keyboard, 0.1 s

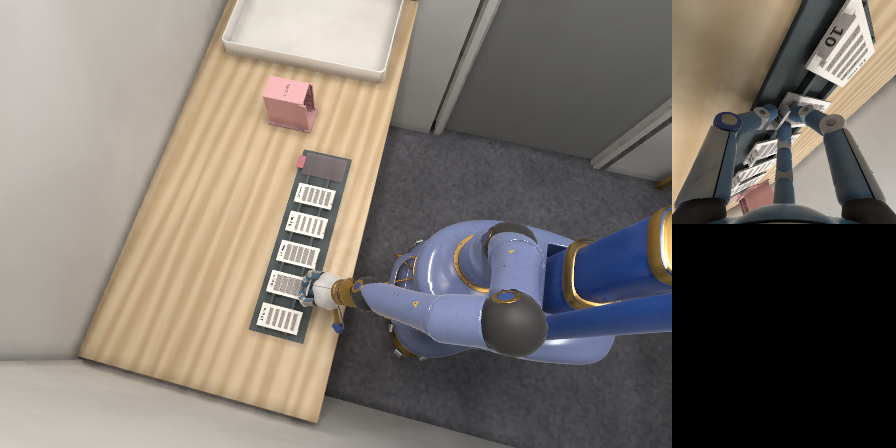R -92 1070 165, -59 79 16, -77 -61 20, 13, tips 0 -17 147, 11 7 147, -11 7 147. Base. Camera 1106, -1 95 31, 100 1 0

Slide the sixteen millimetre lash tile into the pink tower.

> x13 index -2 -1 0 middle 2 -1 0
